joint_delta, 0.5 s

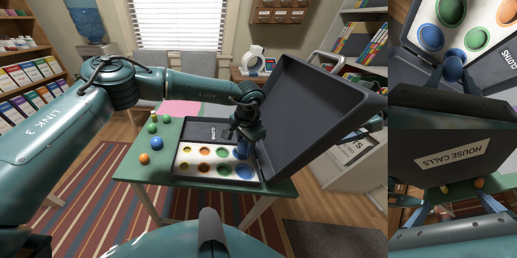R joints 75 68 -67 72 -47 93 -82, 479 -358 138, 1 77 -63, 100 -1 0, 110. L joints 103 -4 -103 78 -79 65 -160, 456 -144 72, 12 -23 -97, 87 50 -1, 44. Torso joints 264. Base. Head 6 40. Camera 114 8 421, 76 7 -65, 10 -100 0

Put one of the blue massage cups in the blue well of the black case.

L491499494499494493499499 B500500500
